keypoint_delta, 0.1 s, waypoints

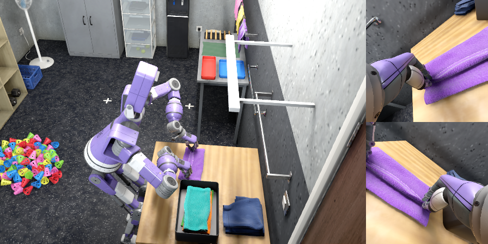R 51 1574 1316, 13 99 -1, 99 -13 -11, 0, tips 15 39 124, 22 54 126, 4 55 125, -13 54 122. L 95 1574 1528, 13 99 -2, -98 13 11, 0, tips 15 -39 125, 22 -54 126, 4 -55 125, -13 -52 122. Base. Camera 2391, 1 66 75, 100 -2 0

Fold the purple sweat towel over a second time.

R499500500459506503540495494t499475500i499521499m500519500r500519500 L499498500456505505540495495t500525500i499479499m500478500r500475500 B500500500
